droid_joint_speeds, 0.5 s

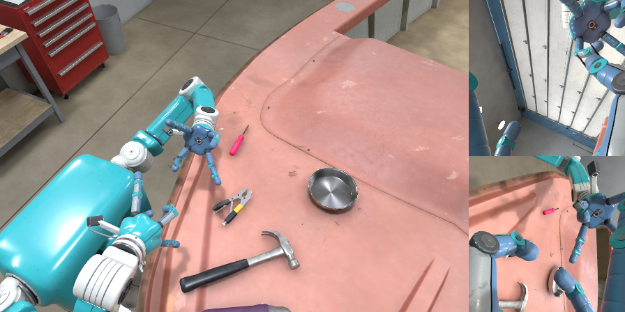R joints 106 30 -22 71 119 -88 46, 352 34 1554, -20 85 -48, 80 43 43, 26, tips 0 -20 111, 90 0 114, 0 20 111, -90 0 114. L joints 87 95 -45 122 -128 -10 -47, 367 170 1595, 35 -85 40, -66 -52 -54, 93, tips 0 56 123, 95 0 110, 0 -51 123, -92 0 112. Torso joints 552. Camera 641 -200 2170, -26 56 -79, 91 42 0

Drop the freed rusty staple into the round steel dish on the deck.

[0.09, -0.15, -0.05, -0.29, -0.13, 0.00, -0.39, 0.80, 0.000, 0.000, 0.000, 0.000, 0.000, 0.000, 0.000, 0.000, 0.000, 0.000, 0.000, 0.000, 0.32, -0.30, -0.53, -0.37, -0.55, -0.50, 0.31, 0.29, 0.000, -0.004, 0.000, 0.000, 0.000, 0.000, 0.000, 0.000, 0.000, 0.000, 0.000, 0.000, 0.000]
